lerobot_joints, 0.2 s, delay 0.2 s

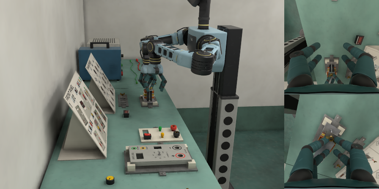R joints 78 13 -85 103 79 -95 58, 374 33 112, 0 0 -100, 86 51 0, 11, tips 19 -14 131, 19 14 131, -19 12 130, -19 -13 131. L joints 76 70 -72 132 -91 96 60, 363 236 161, 0 0 -100, 100 -1 0, 55, tips 19 36 131, 19 -35 131, -19 -35 131, -19 36 131. Torso joints 731. Base. Camera 582 1778 635, -9 -95 -31, -100 10 1
{"right_j1.pos": 77.8, "right_j2.pos": 13.2, "right_j3.pos": -85.0, "right_j4.pos": 102.8, "right_j5.pos": 78.9, "right_j6.pos": -94.6, "right_j7.pos": 58.0, "right_grip.pos": 10, "right_thumb_x.pos": 18.6, "right_thumb_y.pos": -13.6, "right_thumb_z.pos": 131.5, "right_index_x.pos": 18.6, "right_index_y.pos": 13.9, "right_index_z.pos": 131.4, "right_middle_x.pos": -18.6, "right_middle_y.pos": 11.8, "right_middle_z.pos": 130.4, "right_ring_x.pos": -18.6, "right_ring_y.pos": -13.1, "right_ring_z.pos": 131.2, "left_j1.pos": 75.8, "left_j2.pos": 70.0, "left_j3.pos": -72.2, "left_j4.pos": 131.6, "left_j5.pos": -90.9, "left_j6.pos": 96.4, "left_j7.pos": 60.4, "left_grip.pos": 49, "left_thumb_x.pos": 18.6, "left_thumb_y.pos": 36.0, "left_thumb_z.pos": 130.5, "left_index_x.pos": 18.6, "left_index_y.pos": -35.4, "left_index_z.pos": 130.9, "left_middle_x.pos": -18.6, "left_middle_y.pos": -35.3, "left_middle_z.pos": 130.7, "left_ring_x.pos": -18.6, "left_ring_y.pos": 35.8, "left_ring_z.pos": 131.0, "t1.pos": 730.7, "forward.pos": 0.0, "left.pos": 0.0, "turn_left.pos": 0.0}

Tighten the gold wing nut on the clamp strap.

{"right_j1.pos": 76.2, "right_j2.pos": 13.7, "right_j3.pos": -83.9, "right_j4.pos": 104.7, "right_j5.pos": 77.3, "right_j6.pos": -96.0, "right_j7.pos": 79.6, "right_grip.pos": 7, "right_thumb_x.pos": 18.7, "right_thumb_y.pos": -11.7, "right_thumb_z.pos": 130.9, "right_index_x.pos": 18.6, "right_index_y.pos": 12.5, "right_index_z.pos": 131.0, "right_middle_x.pos": -18.6, "right_middle_y.pos": 11.9, "right_middle_z.pos": 130.3, "right_ring_x.pos": -18.6, "right_ring_y.pos": -13.0, "right_ring_z.pos": 131.3, "left_j1.pos": 75.9, "left_j2.pos": 70.0, "left_j3.pos": -72.2, "left_j4.pos": 131.6, "left_j5.pos": -90.9, "left_j6.pos": 96.4, "left_j7.pos": 60.4, "left_grip.pos": 50, "left_thumb_x.pos": 18.6, "left_thumb_y.pos": 36.2, "left_thumb_z.pos": 130.5, "left_index_x.pos": 18.6, "left_index_y.pos": -35.8, "left_index_z.pos": 131.0, "left_middle_x.pos": -18.6, "left_middle_y.pos": -35.6, "left_middle_z.pos": 130.7, "left_ring_x.pos": -18.6, "left_ring_y.pos": 36.4, "left_ring_z.pos": 131.0, "t1.pos": 730.7, "forward.pos": 0.0, "left.pos": -0.2, "turn_left.pos": 0.0}
